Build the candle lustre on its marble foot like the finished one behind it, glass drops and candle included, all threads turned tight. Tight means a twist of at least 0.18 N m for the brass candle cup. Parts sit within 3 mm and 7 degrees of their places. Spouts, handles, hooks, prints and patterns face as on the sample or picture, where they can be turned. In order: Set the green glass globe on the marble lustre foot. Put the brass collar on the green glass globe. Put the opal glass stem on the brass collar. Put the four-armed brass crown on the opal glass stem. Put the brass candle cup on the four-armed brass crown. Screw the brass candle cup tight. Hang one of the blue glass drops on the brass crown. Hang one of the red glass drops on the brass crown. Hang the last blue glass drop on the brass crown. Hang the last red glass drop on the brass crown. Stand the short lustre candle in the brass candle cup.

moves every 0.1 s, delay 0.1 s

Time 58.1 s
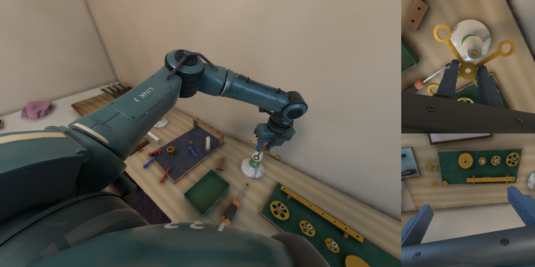C542 R610530257500600500416499554110e607489183 L560601340499599514600500507027e488527331 E532542

L503503512
L502505507
L501506503
L500507501
L500508500
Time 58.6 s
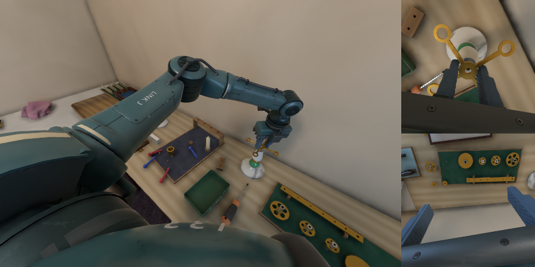C542 R610530257500600500416499554110e607489183 L561603345499599513600500507027e489529331 E532542

L500508500
L500508500
L500507500
L500505500
L500504500
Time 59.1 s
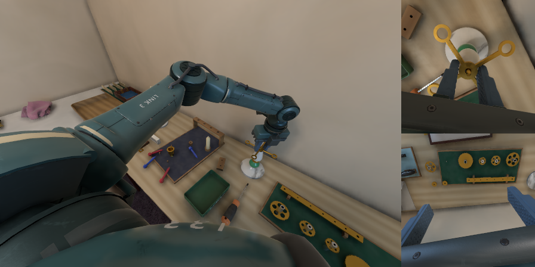C542 R610530257500600500416499554110e607489183 L561607345499599513600500507027e490532331 E532542

hold
hold
hold
L500501500500500501514
hold
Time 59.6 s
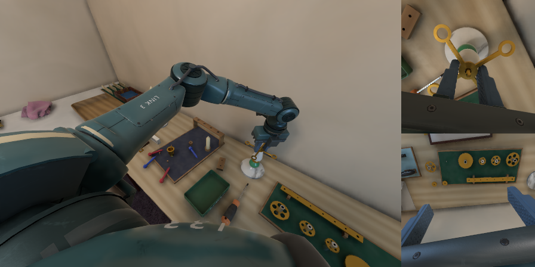C542 R610530257500600500416499554110e607489183 L561608345499599513600500507028e490532331 E532542

hold
hold
L500497500
L500493499
L497486499
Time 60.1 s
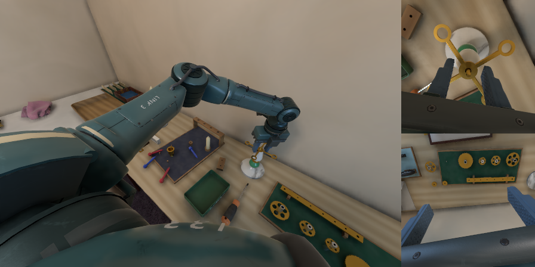C542 R610530257500600500416499554110e607489183 L561608345498599513600501507041e490532331 E532542

L493479500500498499500e491483503
L483476502499495499500
L469479504499491500500
L459486507498488500522
L454492509498487500500
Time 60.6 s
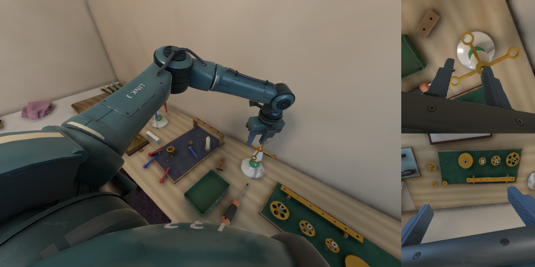C542 R610530257499600500416499554110e607489183 L551597346498599512599500517041e482525334 E532542

L452497509498487500500e456493510
L452501509498487500500e456494507
L452504509498486500500e456497505
L452505509498486500500e456501503
L452507510498487499500e455501500
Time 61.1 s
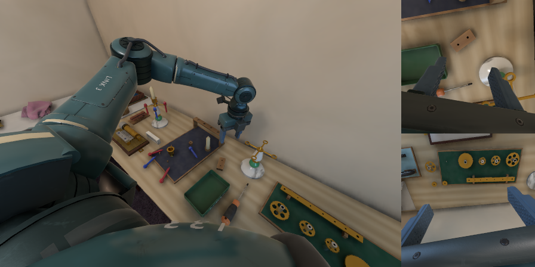C542 R610531257499600501416499554110e607489183 L526597350497600508591500541063e458521339 E532542

L452508510498487499500
L452509510498487500500
L453510510499487500500
L453512509499487499500
L454513509498487499500e461509489
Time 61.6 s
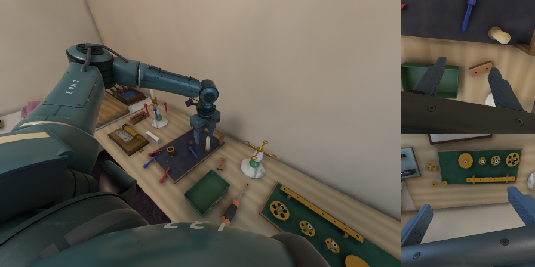C542 R610530257499600500416499554110e607489183 L500602356497600504579500562063e434524337 E532542

L454515509498487499500e464507487
L456516510499487499500e463513485
L456518509499487499500e465518484
L456520509499487499500e468517483
L461521508499490499500
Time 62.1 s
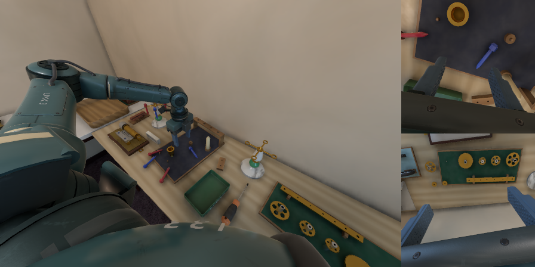C542 R610530257499600500416499554110e607489183 L476610361500600501561500579063e414531329 E532542

L466522507500493500500
L474520506500496500500
L483514504
L491507502
L496503500
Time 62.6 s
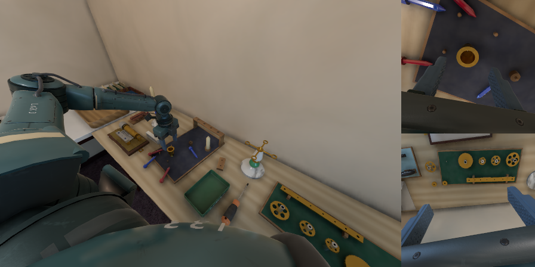C542 R610530257500600500416499554110e607489183 L461620364501600500553500585063e405536324 E532542

hold
hold
hold
L501503500500500500484
L502507501
L501513501
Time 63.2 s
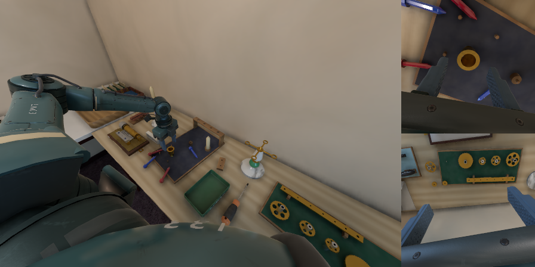C542 R610530257500600500416499554110e607489183 L461621364500600500553500585054e404536323 E532542

L501518500
L501520499
L501519500
L500516500
L499513500
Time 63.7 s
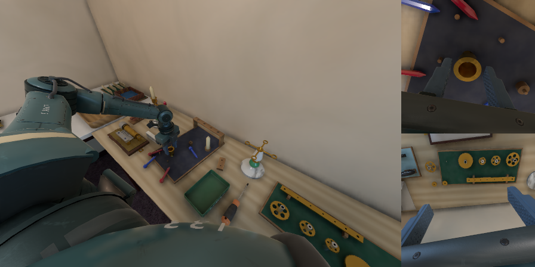C542 R610530257500600500416499554110e607489183 L461631364500600500553500585047e408538326 E532542

L500508500e501505500
L500504500e499506499
hold
hold
hold
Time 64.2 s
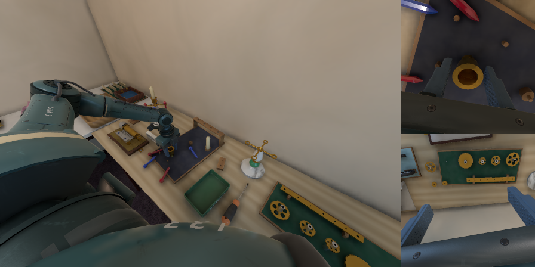C542 R610530257499600500416499554110e607489183 L461634364500600500553500585047e408541326 E532542

L500500500500500501460
L500500500500500501460
L500500500500500500460
L500500500500500500464
hold
hold
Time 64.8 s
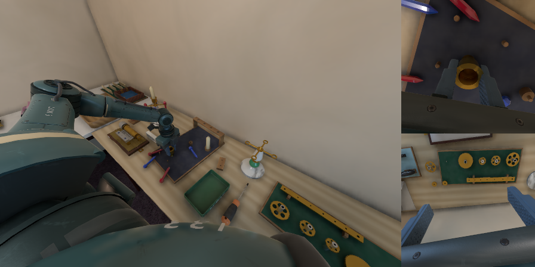C542 R610530257500600500416499554110e607489183 L461634364500600500553500585030e408541326 E532542

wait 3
R500500500501501501500
R499501500503503503500
R498502501505505505500e500503492
R497503501506507507500e499503489
R496502502508508510500e500506486
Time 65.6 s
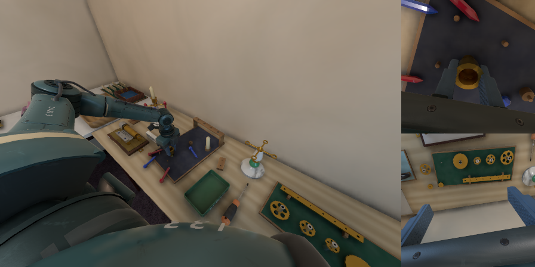C542 R609531257494600506419492558110e608490181 L461634364500600500553500585030e408541326 E532542

R495502503510510512500e501510483
R495501505512513514500e502513481
R493500507514515517500e502516480
R492497509515516520500e502518479
R493494511515517524500e503521479
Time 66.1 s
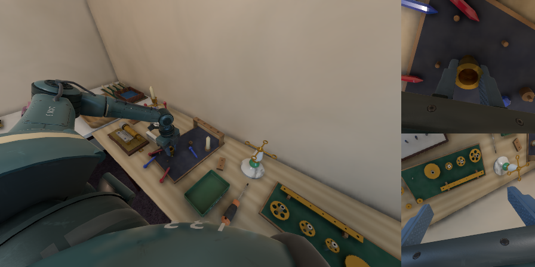C542 R606531260472591531440459569110e608496172 L461634364500600500553500585030e409541327 E532542

R493491514516518527500e504525480
R494487516517519530500e505529481
R495483518516519533500e505530484
R498480519515518536500e507533488
R501477520514517539500e508536491
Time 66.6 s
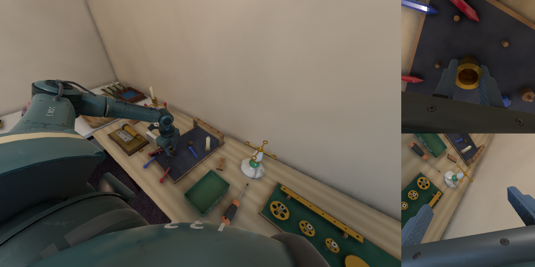C542 R603525268448553567499421562110e610510162 L461634364500600500553500585030e409541327 E532542

R504475521512516543500
R506476522509514545500
R509480524507512547500e511536506
R511486526505509547500e514538511
R511493530502507544500e513535519
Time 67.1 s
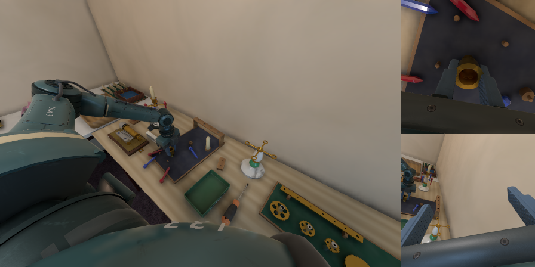C542 R606513280449494586574445540110e615529161 L461634364500600500553500585030e409541327 E532542

R509504535498505540500
R505515540495504535500e514528528
R499525543493504529500e512519530
R490533546490504523500e511515534
R482542547486503516500e510513538
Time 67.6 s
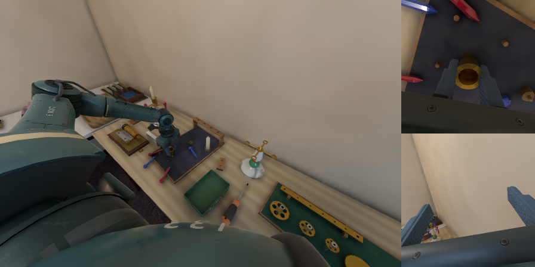C542 R608519301469473591594507534110e622546175 L461634364500600500553500585030e409541327 E532542

R475547545484501510500e509508539
R469551541483500506500
R463554536481500502500
R460555530480499498500e504495538
R460554522480498495500e501494539
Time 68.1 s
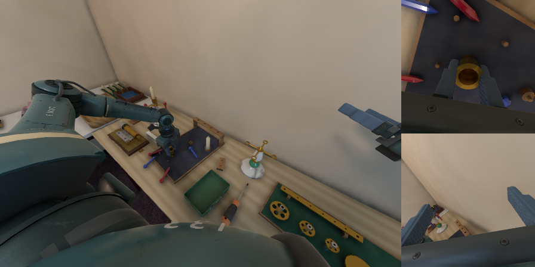C542 R591546324472499596592530527110e627549196 L461634364499600500553500585030e409541327 E532542

R461555515479497493500e500493535
R465553509480497491500e499488533
R469551503481497489500
R475547498482497488500
R480543494483497488500
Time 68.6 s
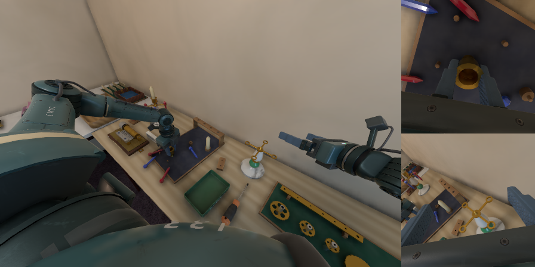C542 R571577329472542586595521521110e626544218 L461634364500600500553500585030e409541327 E532542

R486539491485497488500e495484523
R491534490487497488500e495484520
R495528490489498489500e495486517 Le501499501
R498524490490499491500e495489514
R500519491492499492500e496489511
